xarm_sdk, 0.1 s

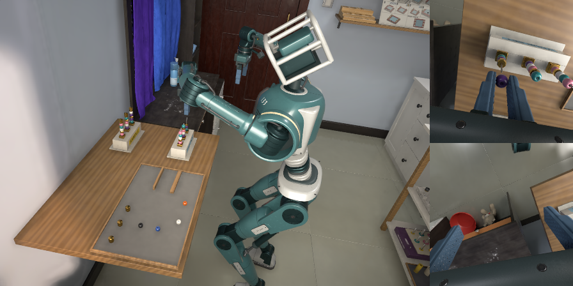R 302 -291 300, 0 0 -100, 0 100 0, 110. L 481 -53 174, -1 0 -100, -19 98 0, 16. Base. Camera -13 1121 883, 23 -79 -57, -94 -34 10
right.set_servo_cartesian([302.1, -291.4, 299.7, 179.8, -0.2, 180.0])
right.set_gripper_position(850)
left.set_servo_cartesian([480.7, -52.8, 174.2, 179.8, -0.4, -168.8])
left.set_gripper_position(127)
base.move(0.0, 0.0, 0.0)

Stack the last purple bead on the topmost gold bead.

left.set_servo_cartesian([480.4, -51.8, 162.2, 179.8, -0.4, -168.8])
left.set_gripper_position(96)
